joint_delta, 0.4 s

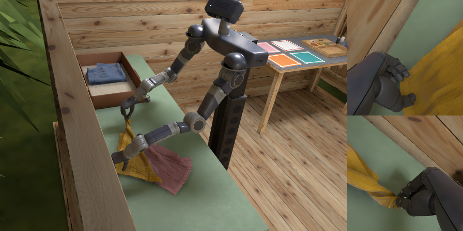R joints 43 30 -78 92 4 -65 42, 535 -124 83, 8 0 -100, 100 -1 8, 0, tips 20 42 125, 22 55 127, 5 40 122, -13 47 122, -27 49 109. L joints 14 50 -18 28 44 -50 -52, 675 214 18, 0 0 -100, -84 55 0, 34, tips 15 -22 124, 21 -71 125, 4 -71 125, -12 -72 121, -27 -74 109. Torso joints 664. Base. Camera 936 1315 1165, -36 -73 -58, -92 39 9

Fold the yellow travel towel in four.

R499501501499501500500500t502544471i496468484m501494495r500501500l500501500 L499500501495502504496492t500495500i500504500m500504500r500504500l500504500 B500500500
